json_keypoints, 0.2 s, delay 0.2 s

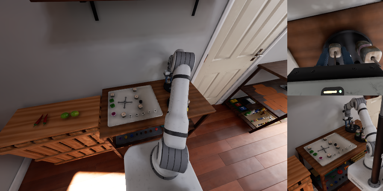R 674 -267 914, 0 0 -100, -7 -100 0, 36. Base. Camera 1 133 1527, 65 -14 -74, -22 -98 0
{"arm": {"points": [674.3, -267.8, 1034.3, 676.2, -239.4, 914.4, 672.3, -295.4, 914.2]}, "base": [0.0, 0.0, 0.000]}

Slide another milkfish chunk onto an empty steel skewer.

{"arm": {"points": [674.5, -267.8, 1034.0, 676.6, -236.4, 914.1, 672.3, -298.4, 913.9]}, "base": [0.3, 0.0, 0.000]}
